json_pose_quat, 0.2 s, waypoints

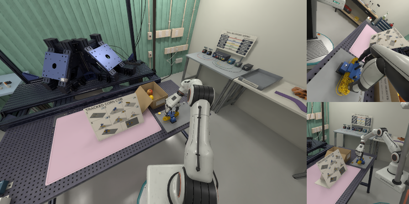R 636 -32 91, -2 2 -100, -45 89 2, 70, tips 21 3 176, 21 126 178, 9 62 105, -14 57 91, -31 56 82. Base. Camera 24 154 848, 71 -2 -71, -3 -100 0
{"arm": {"position": [0.636, -0.032, 0.091], "rotation": [0.006, 0.233, -0.972, -0.010], "gripper": 0.070, "thumb": [0.021, 0.003, 0.176], "index": [0.021, 0.126, 0.178], "middle": [0.009, 0.062, 0.105], "ring": [-0.014, 0.057, 0.091], "little": [-0.031, 0.056, 0.082]}, "base": [0.000, 0.000, 0.000]}

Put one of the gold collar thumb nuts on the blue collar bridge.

{"arm": {"position": [0.636, -0.031, 0.100], "gripper": 0.067, "thumb": [0.021, 0.006, 0.177], "index": [0.021, 0.124, 0.178], "ring": [-0.014, 0.057, 0.093], "little": [-0.030, 0.055, 0.085]}}
